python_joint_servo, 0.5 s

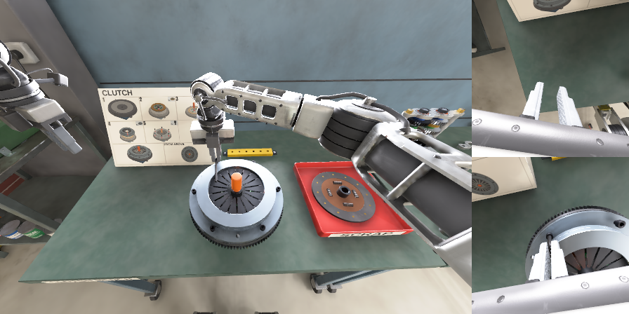R joints 83 -1 -84 68 -99 93 64, 471 63 143, 0 1 -100, 7 -100 -1, 5. L joints 85 73 -71 95 -90 105 1, 419 419 233, 0 0 -100, -34 -94 1, 24. Torso joints 469. Base. Head 0 45. Camera 121 0 494, 71 0 -71, 0 -100 0
right.servo_j([1.448, -0.016, -1.459, 1.179, -1.721, 1.623, 1.114])
right.gripper.move(0.005)
left.servo_j([1.479, 1.282, -1.232, 1.656, -1.570, 1.825, 0.019])
left.gripper.move(0.024)
torso.move(0.469)
base.move(0.000, 0.000, 0.000)
head.move(0.001, 0.786)

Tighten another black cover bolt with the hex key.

right.servo_j([1.430, -0.045, -1.428, 1.140, -1.760, 1.639, 2.087])
right.gripper.move(0.000)
left.servo_j([1.478, 1.282, -1.232, 1.655, -1.570, 1.825, 0.019])
